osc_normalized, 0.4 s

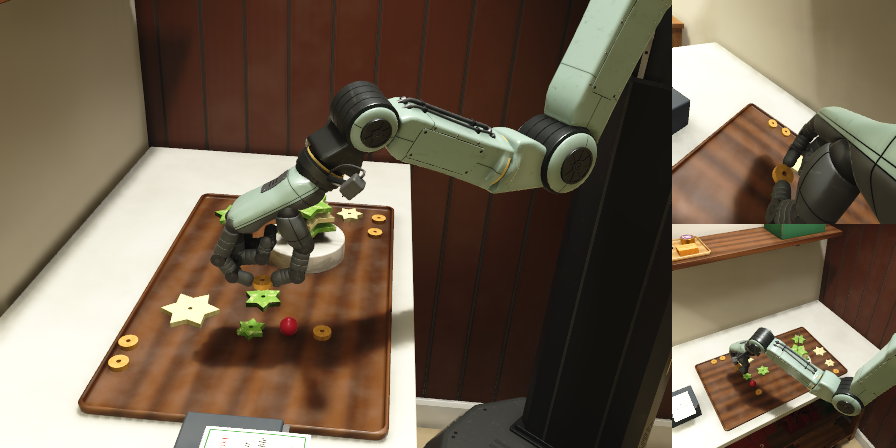R 639 -210 118, 7 6 -100, 69 -73 1, 10, tips 22 35 128, 23 76 131, 8 52 85, -14 49 75. Base. Camera 1125 385 624, -64 -61 -47, -70 71 4

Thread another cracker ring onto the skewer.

[-0.416, -0.307, 0.266, 0.009, 0.002, 0.051, 0.86, 0.000, 0.000, 0.000, 0.000, 0.000, 0.000, 0.000, 0.000, 0.000, 0.000, 0.000, 0.000, 0.000, 0.000, 0.000]
